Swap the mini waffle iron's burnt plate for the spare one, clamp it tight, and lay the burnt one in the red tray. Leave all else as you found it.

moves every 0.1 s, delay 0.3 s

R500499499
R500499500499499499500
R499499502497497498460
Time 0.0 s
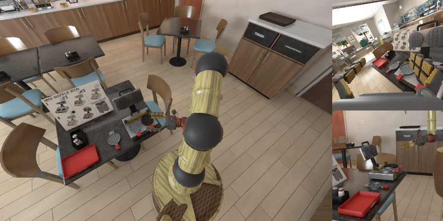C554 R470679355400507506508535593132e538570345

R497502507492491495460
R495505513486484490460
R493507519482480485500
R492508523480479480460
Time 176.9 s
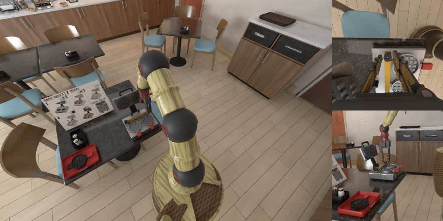C554 R460720409500600500575500433035e488570347

R500498498501461500500
R500498498501477500500
R500498498500495500500
R500499499500517500500
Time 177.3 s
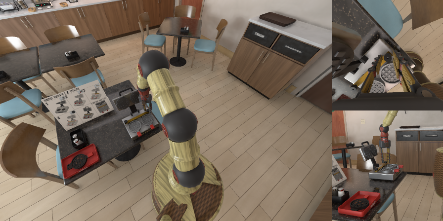C554 R460720410500600500600500500035e488570347

R500499499500535500500
R500499499500547501500
R500499499499553501500
R500499499499554500500
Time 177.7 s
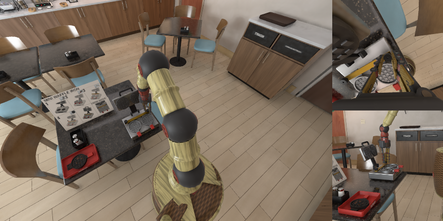C554 R460720409500600500600500495025e488570347

R500499499500555500500
R500499499500555500500
R501499498499555501500
R501499498500555501500
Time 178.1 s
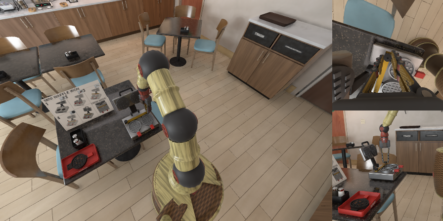C554 R459720410500600500566500425024e488570347

R500499498499555500500
R500499498499554500500
R500499498499554500500
R500499498499555501500
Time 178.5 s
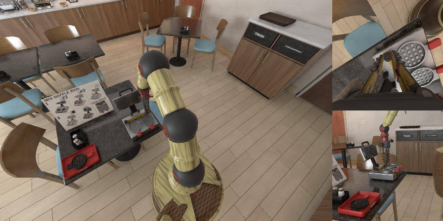C554 R460720410500600500489500401024e488570347

R500499498499555501500
R500499498499555501500
R500499498499555501500
R500499498499555501500
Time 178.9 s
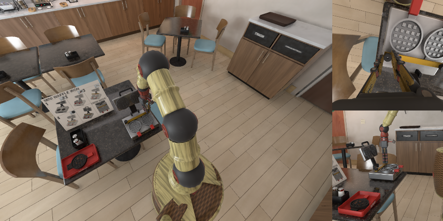C554 R460720410500600500419501441024e488570347

R500499498500555501500
R500499498500555501500
R499498498500555501500
R499498498500555501500
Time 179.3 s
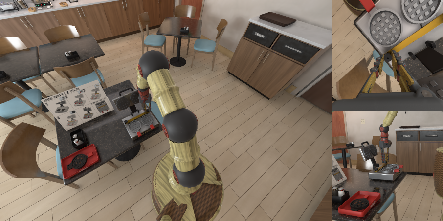C554 R460720410501600500402501521024e488570347

R499498498500555501500
R499498498500555501500
R499498498500555501500
R499498499500555501500
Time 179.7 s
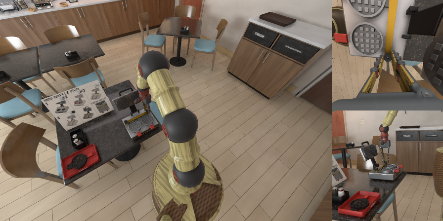C554 R460720409501600500450501586024e488570347

R499498499500554501510
R499498499500549501500
R499498499500542501500
R500498499500525501500
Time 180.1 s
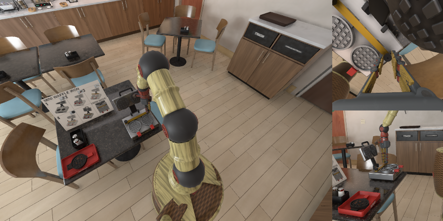C554 R460720409501600500530500595024e488570347

hold
R500498500501501500500
hold
R500498499500500500500
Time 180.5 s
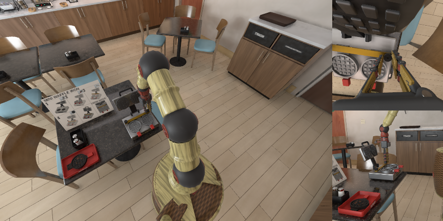C554 R460720409500600500572500569033e488570347

hold
R500498499
hold
hold
R500498499500482500500
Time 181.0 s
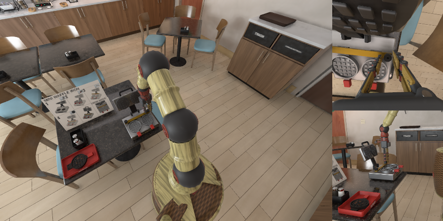C554 R460720409500600500573500569035e488570347

R500498499500463500500
R500498499501453500500
R500498498501448500500
R500498498500446500500
R501499499500445500500
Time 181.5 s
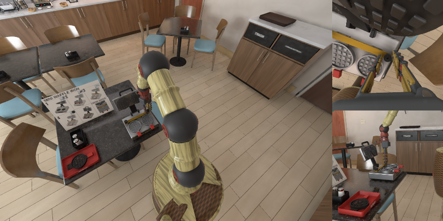C554 R460720409500600500534500594035e488570347

R501499499501445500500
R500498499501445500500
R500498499501445499500
R500498499500445499500
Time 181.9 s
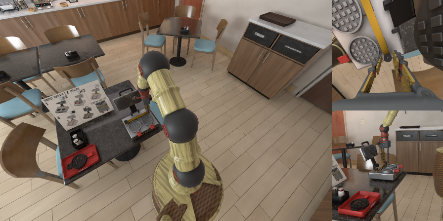C554 R460720409500600500454500589035e488570347

R500498498500446500500
R500498499500446500500
R501499499501445500500
R501499499501445500500
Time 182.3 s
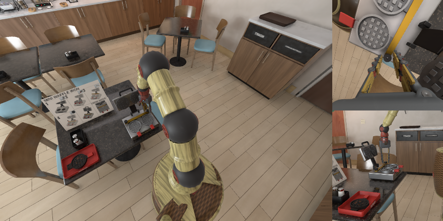C554 R459720409500600500403500525035e488570347

R501498498501445500500
R500498499500445500500
R500498499500446499500
R500499499501446499500
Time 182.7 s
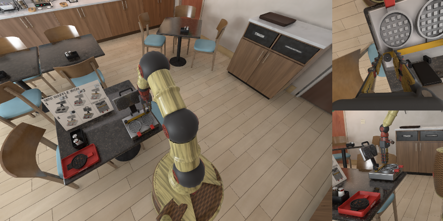C554 R460720409500600500417500445035e489570347

R500498499501445500500
R500498498501445500500
R500498499501445500500
R500499499500445500500
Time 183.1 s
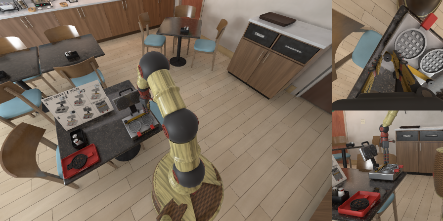C554 R460720409500600500485500401035e488571347

R500498499500446500500
R500498499501446500500
R500498499501445500500
R500498498501446500482
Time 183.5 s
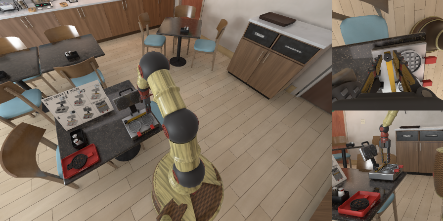C554 R460720409500600499555499416035e488571347

R500498499501451500500
R500498499501458500500
R501499498500475500500
R501499498500495500500
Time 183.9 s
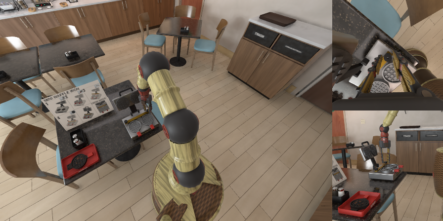C554 R459720410500600500600500491035e488571347

R500498499500517500500
R500498499500535500500
R500498499500546500500
R500498499499552500500
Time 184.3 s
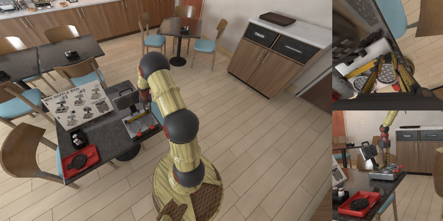C554 R460720409500600500600500502025e488571347

R500498499499555500500
R500498499500555500500
R500498498500554500500
R500498498499555500500
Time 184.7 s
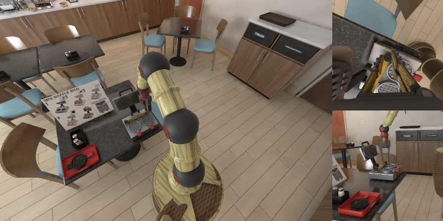C554 R460720409500600500580500440025e488571347

R500498498499555501500
R500498498499555501500
R500498498499555500500
R500498498499555500500
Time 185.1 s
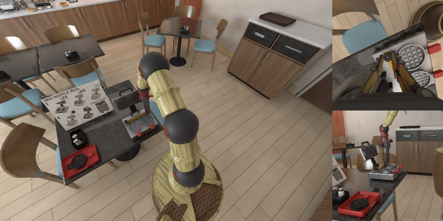C554 R460720409500600500510500400024e488571346

R500498498499555501500
R500498498499555501500
R500498498499555501500
R500498497499555501500
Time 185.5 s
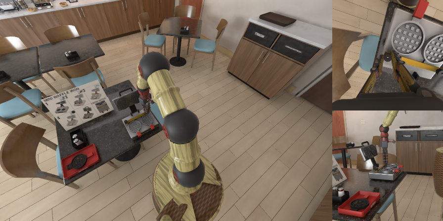C554 R460720410500600500425501433024e488571346

R499498497499555501500
R499498498499554501500
R499498498500554501500
R499498498500555501500
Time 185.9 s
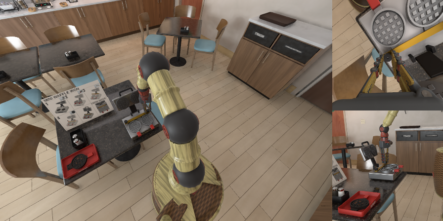C554 R460720409501600500401501511024e488571346

R499498498500555502500
R499498498500555502500
R499498498500555501500
R499498498500555501500
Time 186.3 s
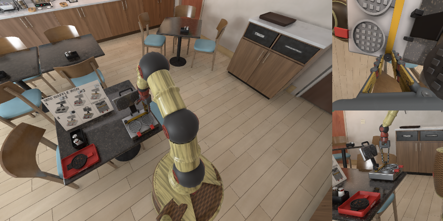C554 R460720409501600500441501580024e488571346

R499498499500555501500
R499498499500554501510
R499498499500550501500
R499498499500542501500
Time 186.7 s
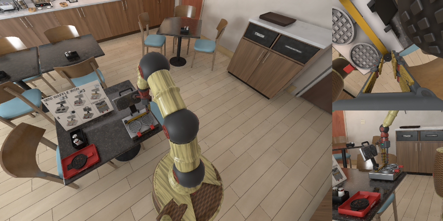C554 R460720409501600500520500598024e488571347

R499498499500525501500
hold
R500498499500501500500
hold
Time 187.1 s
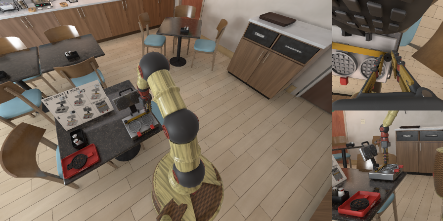C554 R459720409500600500572500570027e488571347

hold
hold
R500498499500482500500
R500498499500463500500
R501498499501453500500
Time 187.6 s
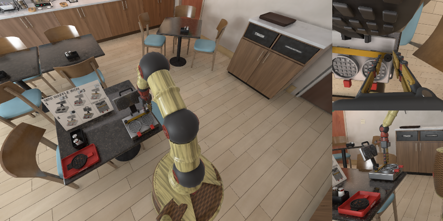C554 R459720409500600500572500569035e488571347

R501499498501448500500
R500498498500446500500
R500498499500445500500
R500498500501445500500
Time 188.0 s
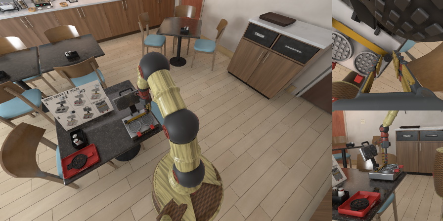C554 R460720409500600500514500599035e489571346

R501498499501445500500
R500498498500445499500
R500498499500445499500
R500498500501446500500
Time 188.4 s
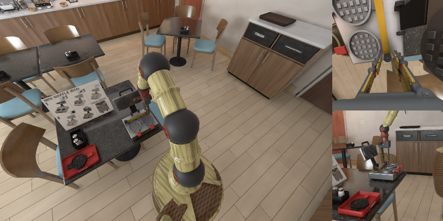C554 R460720409500600500436500577035e489571346

R501498499501446500500
R501499498500445500500
R500498499500445500500
R500498499501445500500
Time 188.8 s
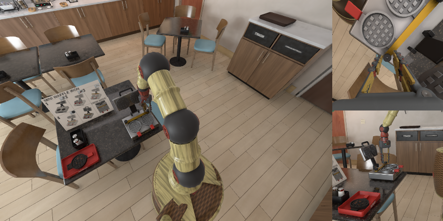C554 R460720409500600500400500505035e489571346

R500498499501445500500
R500498499501446500500
R500498499501446500500
R500499499501445499500
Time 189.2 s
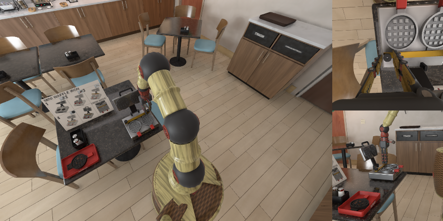C554 R460720409500600500430500429035e489571346

R500499499501445499500
R500498498500445500500
R501498498500446500500
R501498499501446500500
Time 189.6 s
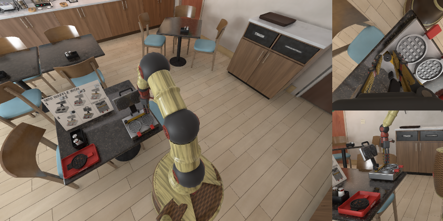C554 R459720410500600500506500400035e488571346

R500498499501445500500
R500498499501445500500
R500499499501446500482
R500499499501451499500
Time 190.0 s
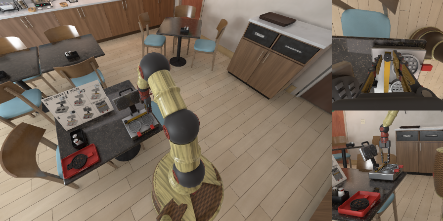C554 R460720409500600500578500437035e489571346

R500498498500458499500
R500498498500475500500
R500498499500495501500
R501498499500517500500
